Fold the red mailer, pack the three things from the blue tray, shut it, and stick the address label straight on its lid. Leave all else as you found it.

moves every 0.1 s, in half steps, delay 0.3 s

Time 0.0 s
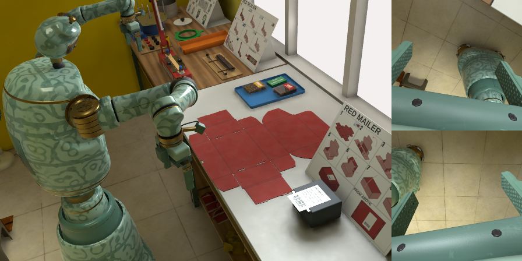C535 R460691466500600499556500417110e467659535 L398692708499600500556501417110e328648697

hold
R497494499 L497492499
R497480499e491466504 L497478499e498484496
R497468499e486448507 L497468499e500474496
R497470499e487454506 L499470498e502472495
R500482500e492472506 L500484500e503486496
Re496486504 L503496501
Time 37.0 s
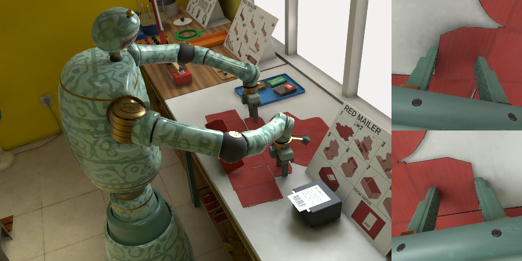C535 R544763542499600505521506402047e500684487 L529757626503599485520484403049e462682655

L505460462473500496500
L506460459476500496500
L510470453480500496500
L509484446485500496500
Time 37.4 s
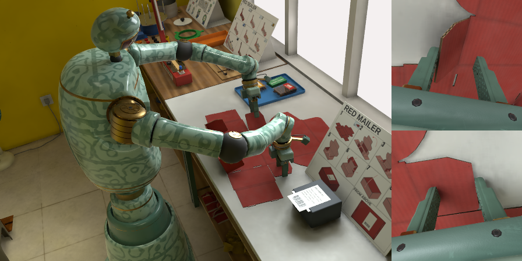C535 R544762542499600506521506402047e500684487 L530749620507594467518466408047e460681660

L510502444495500498500
L510516444505500502500
L509530451513500503500
L507538461517500503500
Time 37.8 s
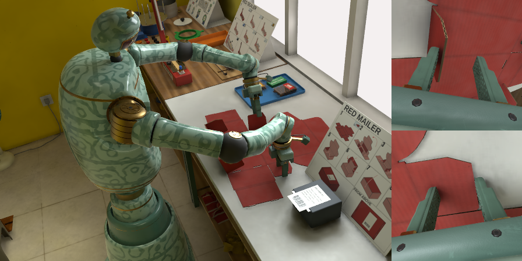C535 R544762542499600506521506402047e500684487 L532743609509589455517454413046e460681659

L504538473517500503500
L504532480514500502500
L503526487510500502500
L501522493503500501500
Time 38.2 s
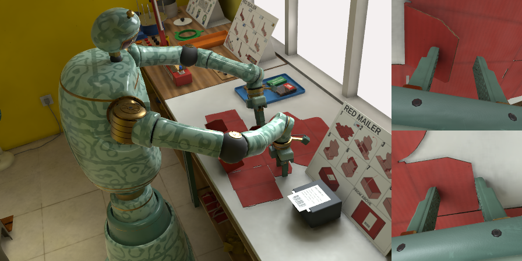C535 R544763542499600506521506402047e500684487 L534751599507594466518465408046e466683646

L501518497
L500514500
L500514500
L498512501
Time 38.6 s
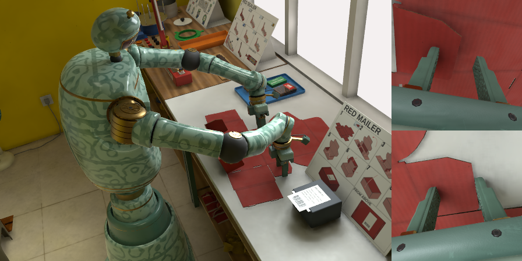C535 R544762542499600506521506402047e500684487 L535756597506595470518469407046e468684642

hold
L498508501
hold
hold
R496506511
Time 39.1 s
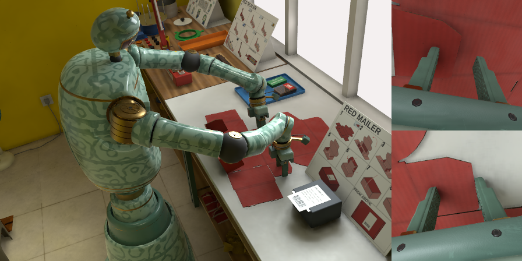C535 R544762542499600506521506402047e500684487 L535757597506595470518469407046e468685641

R495506516
R495506521
R493504526
R493498521507500501500
R496490518513500503500
R496480515515500504500 L500508491
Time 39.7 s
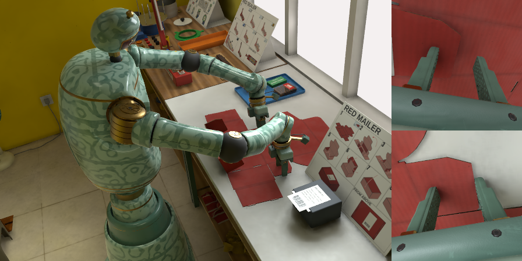C535 R544762543499600505521506402047e500684488 L535757597506595471519470406047e468685641

R496472518520500504500
R495468521524498504500
R494466523525498505500
R492462529526500507500
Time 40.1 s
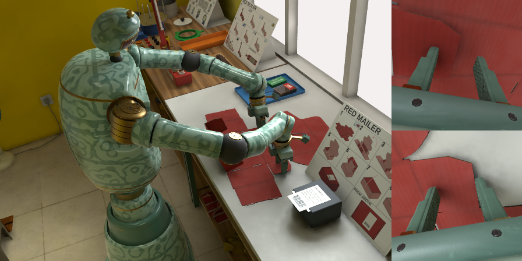C535 R543760544498599512520512403048e500684486 L535758598506596472519471406047e468685641

R491462536528500506500
R489464546528500506500
R488468555528498506500
R484480566525498505500
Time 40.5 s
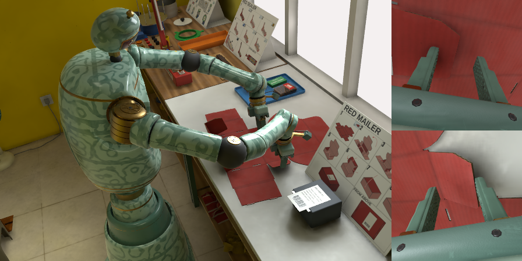C535 R543751546494596528520528406048e499682480 L535758598506596472519471406047e468685641

R484496571520500504500
R484520571510500502500
R486542565498500501500
R487562549488500499500
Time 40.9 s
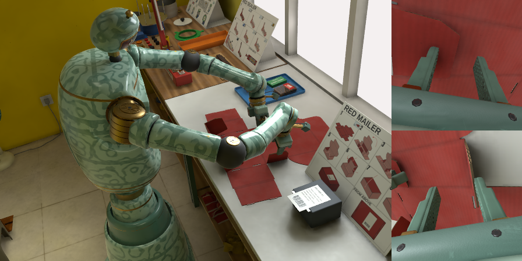C535 R541742556492590542519543412046e499682479 L535757598506596472518471406047e468685641

R492546542485500496500
R493534530484500495500
R496530522487500496500
R498526514
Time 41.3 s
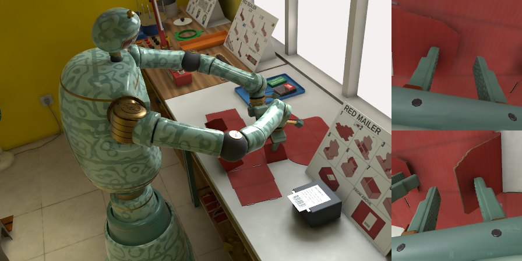C535 R538750569491592538519539410046e501685489 L535758598506596471519470406046e468685641

R500520509
R500512504500500500500
hold
hold
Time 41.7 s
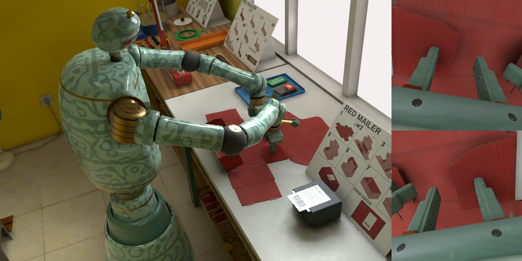C535 R537757573494595530520531407046e501687499 L535757598506596471519470406047e468685641

hold
hold
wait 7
R500496500 L497502495
R499480498495500498500 L495478503503500501500
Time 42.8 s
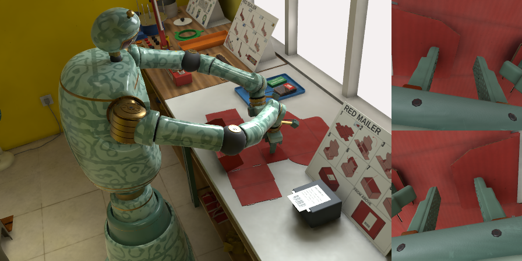C535 R537757573494595530520531407046e501687499 L535757598506596471518470406047e468685641

R501464493487500497500 L493452517510502502500
R504458471483502497500 L492444538515502504500
R508462449480502496497e511458481 L489456555520500504497e501454524
R516480429475500495500 L489480571525500505500
R518500424471500496496 L489502577528500506497
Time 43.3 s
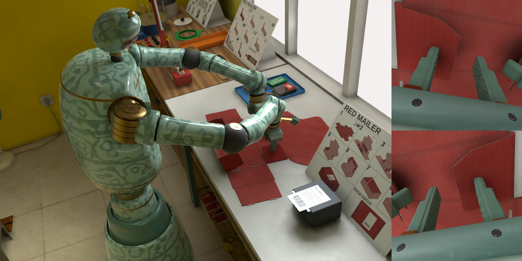C535 R537753572495596526520526406046e502684499 L534753599505597475518474405046e468682643

R516516447474500502500 L497516555523500511500
R514522475481500507490 L505520529514500515490
R511518495487500511500 L506518508505500515500
R505512502493500513500 L504512498502500513500
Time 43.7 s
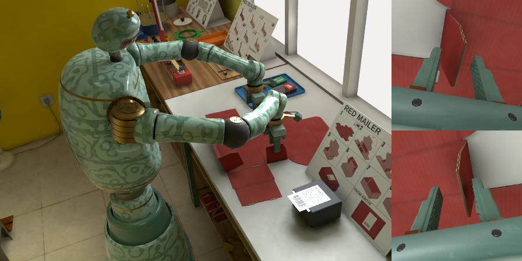C535 R540749559498600508520508402041e503677495 L532748613502600492519492402040e468675648

hold
L499500498499500503500
hold
R498500501500500500470 L499500498500500500470
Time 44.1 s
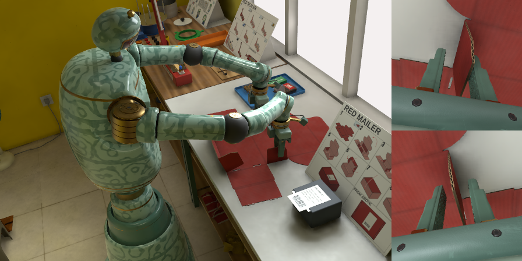C535 R543753556490599498520500402031e503679505 L533751617490599498519500402030e471678637

hold
hold
L499500503
R499498498500500500500
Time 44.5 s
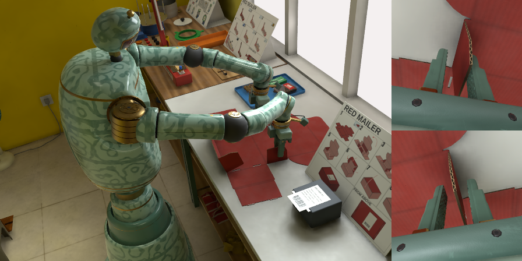C535 R543753556490599498520500402013e503679505 L533751617489599498519500402010e471678636

hold
hold
R496494497500500487500 L493494504504500487500
R491488500503498474500 L487488504507498474500
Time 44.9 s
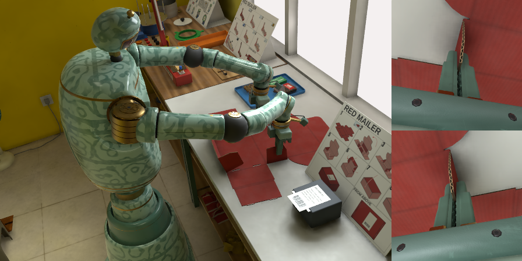C535 R543753556490599498521501402002e503679505 L533751617490599497519499402002e471678636

R487488500505498470500 L480486505505498470500
R486488498505498470500 L481488503505500470500
R486488498505498470500 L481488503508500471500
R484490499505498470500 L479488504508498471500e480478544
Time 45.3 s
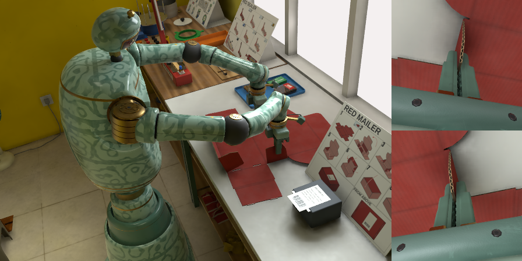C535 R542751557502600501521500402002e503677496 L532750617502600500520500402002e467674649

R485492501505498470500 L479490504506498472500e480480539
R484492499505498470500 L479492502506498472500
R484494499505498470500 L479492502507498470500
R482494500507498470500e495502480 L479492502507498470500
